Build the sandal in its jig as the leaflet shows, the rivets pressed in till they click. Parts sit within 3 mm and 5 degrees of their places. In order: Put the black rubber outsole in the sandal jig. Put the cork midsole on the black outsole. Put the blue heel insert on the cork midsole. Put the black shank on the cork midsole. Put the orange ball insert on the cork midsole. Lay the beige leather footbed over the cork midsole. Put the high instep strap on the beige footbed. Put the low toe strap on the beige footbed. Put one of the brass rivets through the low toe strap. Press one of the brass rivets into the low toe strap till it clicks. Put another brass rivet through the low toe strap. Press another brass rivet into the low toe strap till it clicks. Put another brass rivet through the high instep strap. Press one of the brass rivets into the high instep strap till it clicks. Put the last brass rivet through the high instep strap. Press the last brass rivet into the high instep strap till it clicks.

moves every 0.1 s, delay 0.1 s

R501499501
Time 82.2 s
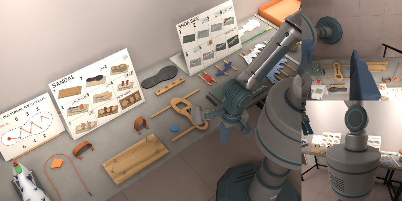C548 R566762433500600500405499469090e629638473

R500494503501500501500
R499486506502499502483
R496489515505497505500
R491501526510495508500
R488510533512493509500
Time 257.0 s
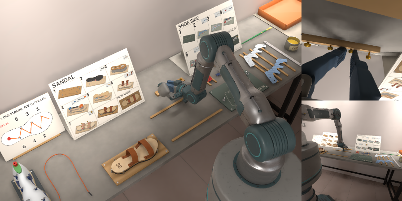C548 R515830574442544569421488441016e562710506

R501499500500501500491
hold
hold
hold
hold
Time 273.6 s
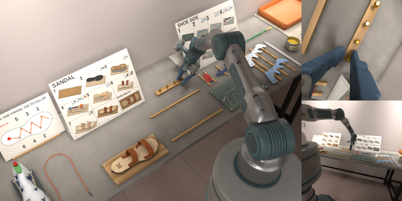C548 R537832586469595504428474565019e574712510

R501499497498500500488
hold
hold
R500499499
hold
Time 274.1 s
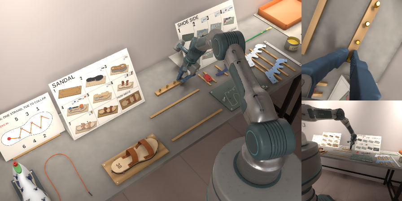C548 R537832585469595504428474565010e574711510

R500499499498500500496
hold
hold
R500499498498500497500
R500499499498501494500
R500499499497501493500
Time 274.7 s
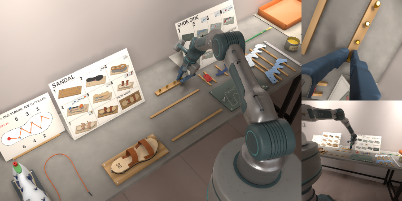C548 R537832585470595504428475565010e574712510

R501497499498500493500
R502490498
R503479498
R501465494
R497458486499501499500
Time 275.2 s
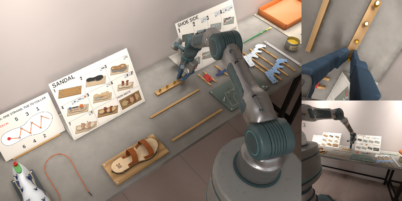C548 R538828585478598502427482566010e571709508

R489465470499502498500
R484480456499503498500
R481490449499503497500
R481494447499503497500
R481496447499503497500
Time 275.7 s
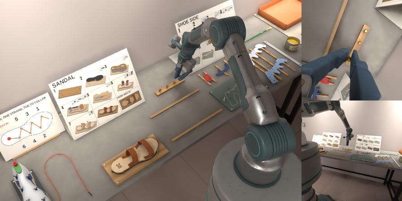C548 R532814568481598503430485570010e567687499

R481496447499503497500
R481496447499503497500
R482496447499503498500
R482495448499503498500
R482495448499503497500
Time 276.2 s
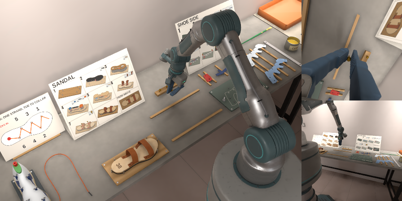C548 R521813540486599503434488574010e557673486

R482496448498503497500
R482496448498503498500
R482496448499503498500
R482496448499503497500
R482495448499504497500
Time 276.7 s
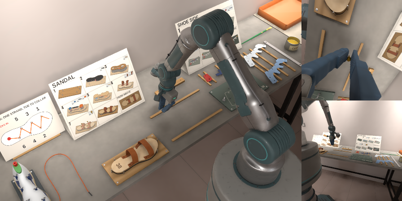C548 R510811512491600503438492578010e547665472

R482495448498504498500
R483496448498503498500
R483496448499503498500
R482496448499503498500
R482497449498503498500
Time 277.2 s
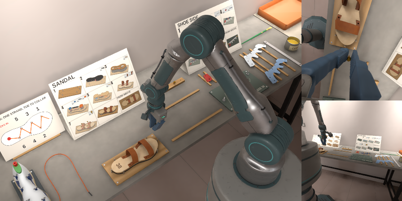C548 R499810484496600502443496582010e537661456

R483503452498503498500
R485511457499503498500
R490523467499502499500
R494530479499501499500
R497528490
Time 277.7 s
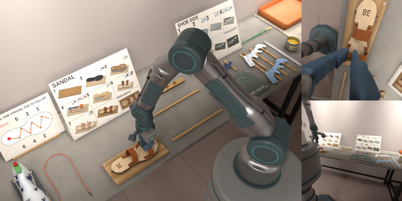C548 R490814460500600501447499585010e527663443

R499520496
R501510498
hold
hold
hold
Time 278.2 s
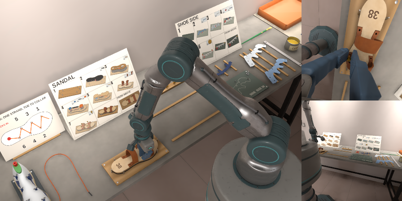C548 R489824457501600500448500585010e520671444

R501499500
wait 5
R502499500
hold
R502498500
hold
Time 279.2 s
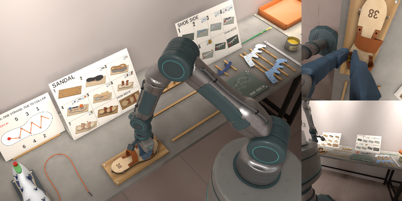C548 R489824458501600500448500585010e520671444

hold
R501504501500500502500
R501508502500500503500
R501507501
R501505500500500501500
